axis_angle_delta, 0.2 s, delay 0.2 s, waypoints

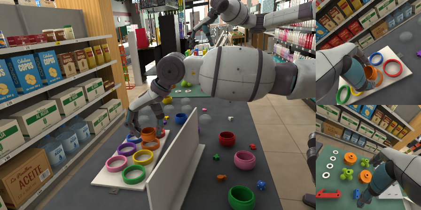R 763 59 272, 0 0 -100, 100 0 0, 119, tips 21 -14 152, 30 130 154, 6 130 155. L 612 849 70, 1 -1 -100, -94 -34 0, 49, tips 22 -21 153, 29 -91 154, 6 -91 155. Base. Camera 179 1320 402, 58 -73 -35, -80 -58 -12

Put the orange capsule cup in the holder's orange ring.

right position: 0.0 0.0 0.0; thumb: 0.0 0.0 0.0
left position: -0.1 0.0 -0.6; rotation: 0.99 -0.12 -0.09 0.5; gripper: 3.4; thumb: 0.0 -0.7 -0.1; index: 0.0 0.4 0.0; middle: 0.0 0.2 -0.1
base: 0.0 -0.1 0.0
